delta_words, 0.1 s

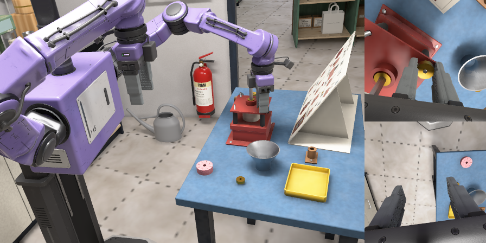R -132 342 751, 0 100 0, 22 0 98, 66. L 200 569 1038, 0 100 0, 5 0 -100, 25. Base. Camera 710, -6 50 87, 99 11 0

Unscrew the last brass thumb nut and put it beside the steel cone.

R right 0 tipaway 0 L up 1 near 1 ccw 34 close 25 B500500500
